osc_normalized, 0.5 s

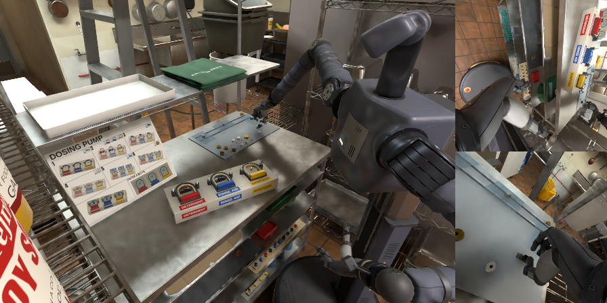R 274 -719 41, 0 1 -100, 66 -75 -1, 6, tips 18 32 106, 18 62 107, 7 44 74, -10 40 66, -21 39 59. L 193 175 102, -13 -99 -5, -51 3 86, 96, tips 15 12 123, 21 -106 124, 4 -106 125, -13 -107 122, -28 -104 102. Base. Camera 531 671 771, -4 -83 -56, -100 6 -1

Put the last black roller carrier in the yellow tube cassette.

[-0.009, -0.014, 0.001, 0.000, 0.000, 0.000, 0.88, 0.000, 0.000, 0.000, 0.000, 0.000, 0.000, 0.000, 0.000, 0.000, 0.000, 0.000, 0.000, 0.000, 0.000, 0.000, 0.000, 0.000, 0.000, 0.000, 0.000, 0.000, -1.00, 0.000, 0.000, 0.000, 0.000, 0.000, 0.000, 0.000, 0.000, 0.000, 0.000, 0.000, 0.000, 0.000, 0.000, 0.000, 0.000, 0.000, 0.000]
